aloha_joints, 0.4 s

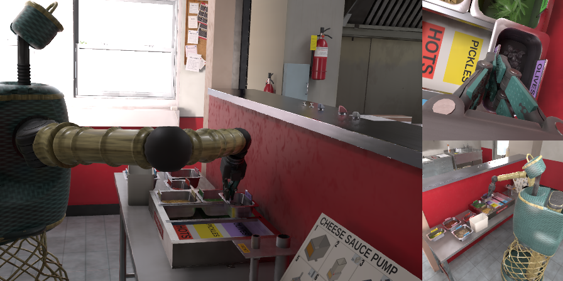R joints 111 69 67 112 110 63 -38, 693 -315 151, 13 40 -91, 97 -26 2, 4. Torso joints 577. Camera -185 -1732 630, 48 86 -17, 87 -48 4
[1.930, 1.201, 1.169, 1.951, 1.915, 1.099, -0.664, 0.03, 0.577]

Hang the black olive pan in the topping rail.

[1.929, 1.204, 1.168, 1.955, 1.907, 1.089, -0.664, 0.00, 0.578]
